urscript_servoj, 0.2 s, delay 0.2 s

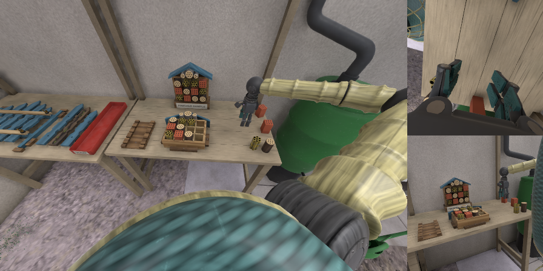R joints 147 83 23 116 -89 -77 -30, 570 -536 155, 0 1 -100, 86 -51 0, 66. Torso joints 712. Head -26 49. Camera 120 -35 736, 58 -28 -76, -44 -90 0
servoj([2.5620, 1.4450, 0.3978, 2.0247, -1.5505, -1.3513, -0.5251])
rq_move(105)
set_torso([0.712])
set_head([-0.4547, 0.8631])

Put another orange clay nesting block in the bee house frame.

servoj([2.6047, 1.6976, 0.5138, 1.9266, -1.6863, -1.5895, -0.7354])
set_torso([0.711])
set_head([-0.4531, 0.8631])
